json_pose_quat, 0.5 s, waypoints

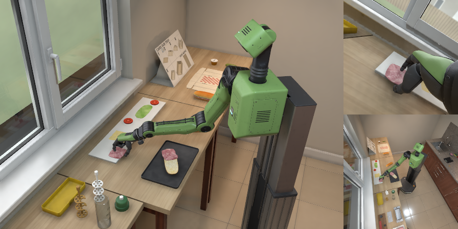R 588 -368 24, 28 -1 -96, 85 -46 25, 32, tips 15 14 124, 15 79 126, 6 44 74, -10 40 66. Base. Camera 606 1194 1281, -15 -82 -55, -99 17 2
{"arm": {"position": [0.588, -0.368, 0.024], "rotation": [0.078, 0.847, 0.513, 0.116], "gripper": 0.032, "thumb": [0.015, 0.014, 0.124], "index": [0.015, 0.079, 0.126], "middle": [0.006, 0.044, 0.074], "ring": [-0.010, 0.040, 0.066]}, "base": [0.000, 0.000, 0.000]}

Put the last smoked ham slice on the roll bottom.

{"arm": {"position": [0.587, -0.367, 0.027], "rotation": [0.066, 0.852, 0.512, 0.086], "gripper": 0.020, "thumb": [0.015, 0.022, 0.124], "index": [0.015, 0.068, 0.126]}}
